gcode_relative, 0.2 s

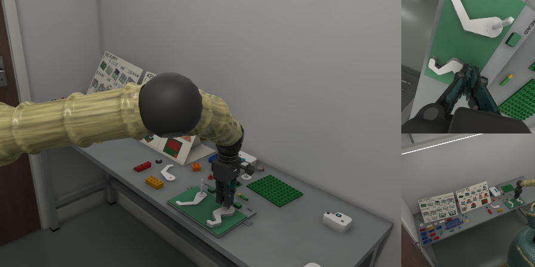R 608 -655 59, 0 0 -100, 99 -13 0, 7. Base. Camera -353 -1053 781, 80 41 -43, 47 -88 3

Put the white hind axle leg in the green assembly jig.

G91 G1 X-0.2 Y0.4 Z-4.7 A0.0 B0.0 C0.0 S0.1
